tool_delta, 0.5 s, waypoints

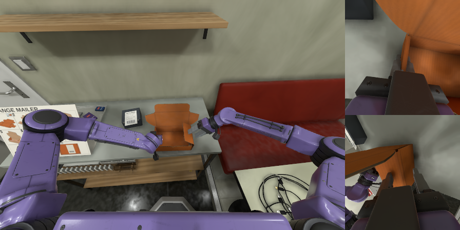R 124 585 358, -69 73 -3, 73 69 3, 57. L -105 640 363, -2 80 60, 100 0 3, 13. Base. Camera 662, 0 76 65, 100 0 0

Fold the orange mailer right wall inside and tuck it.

R502496537456516496499 L498498506501503500491 B500500500
